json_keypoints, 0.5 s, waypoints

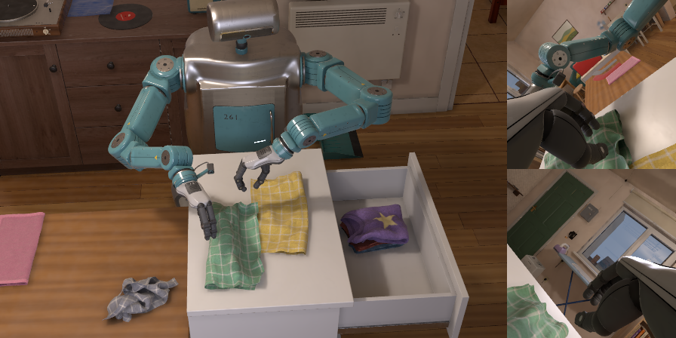R 734 -109 332, 53 19 -83, 78 28 56, 22, tips 15 28 125, 21 66 126, 4 66 125. L 532 4 309, 5 -22 -97, -20 95 -23, 23, tips 15 -28 124, 21 -66 125, 4 -65 125. Base. Camera 1986 -29 1600, -76 2 -65, 5 100 -2
{"right": {"points": [670.1, -131.3, 430.9, 717.4, -114.7, 319.9, 750.2, -102.7, 343.7], "thumb": [14.9, 28.3, 124.6], "index": [21.1, 65.5, 125.6], "middle": [4.0, 65.6, 125.1]}, "left": {"points": [525.5, 29.9, 425.7, 527.3, 23.9, 304.0, 535.9, -16.8, 313.6], "thumb": [15.3, -27.9, 123.9], "index": [21.0, -65.8, 125.2], "middle": [3.9, -65.4, 125.1]}, "base": [0.0, 0.0, 0.000]}

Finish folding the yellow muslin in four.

{"right": {"points": [598.9, -170.3, 449.6, 631.3, -160.0, 332.5, 667.6, -148.9, 351.2], "thumb": [15.1, 28.1, 123.9], "index": [21.5, 66.1, 124.8], "middle": [4.1, 66.0, 125.1]}, "left": {"points": [527.1, 29.6, 429.8, 526.7, 31.2, 307.9, 535.6, -10.7, 315.0], "thumb": [15.5, -28.3, 123.9], "index": [21.0, -65.7, 125.3], "middle": [4.6, -65.6, 125.0]}}
